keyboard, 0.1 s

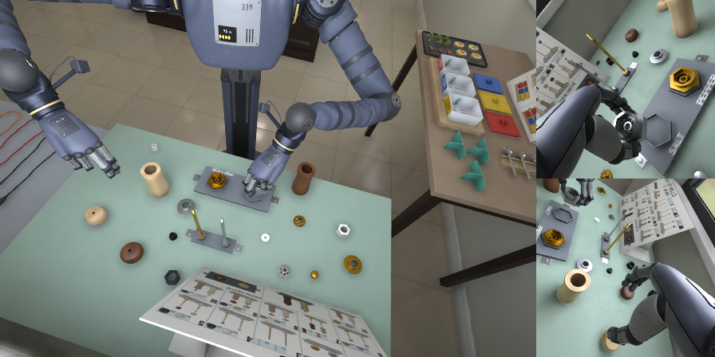R -349 518 370, 0 100 0, 77 0 -63, 68, tips 15 5 124, 24 88 125, 7 88 125, -10 40 66, -22 39 59. L 30 617 395, 0 100 1, 70 0 71, 48, tips 15 -16 124, 23 -79 125, 6 -79 125, -10 -43 56, -22 -41 51. Base. Camera 711, 7 83 55, 100 -9 0

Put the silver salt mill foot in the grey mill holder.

L> a2 f3 w2 x15
